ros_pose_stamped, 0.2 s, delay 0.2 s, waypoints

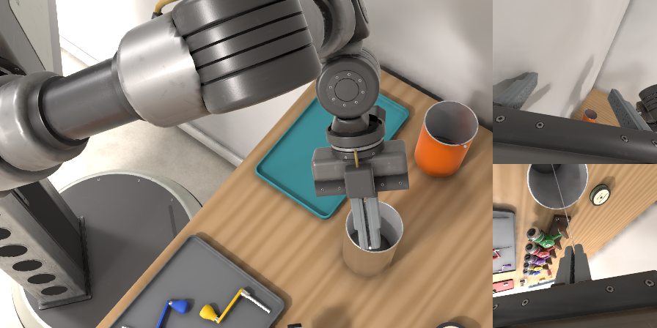R 501 -405 190, 0 -65 -76, 95 -23 19, 3. L 498 63 448, 91 -42 -7, -42 -91 4, 110. Camera 337 -690 993, 4 47 -88, 98 -20 -7
right_pose: {position: {x: 0.5010, y: -0.4051, z: 0.1902}, orientation: {x: 0.757, y: 0.555, z: -0.205, w: 0.278}}
right_gripper: {position: 0.0028}
left_pose: {position: {x: 0.4977, y: 0.0632, z: 0.4479}, orientation: {x: 0.718, y: -0.143, z: 0.663, w: 0.159}}
left_gripper: {position: 0.1100}

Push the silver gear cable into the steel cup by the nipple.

right_pose: {position: {x: 0.5017, y: -0.4013, z: 0.1642}, orientation: {x: 0.757, y: 0.555, z: -0.203, w: 0.278}}
right_gripper: {position: 0.0000}
left_pose: {position: {x: 0.4969, y: 0.0634, z: 0.4483}, orientation: {x: 0.717, y: -0.143, z: 0.663, w: 0.159}}
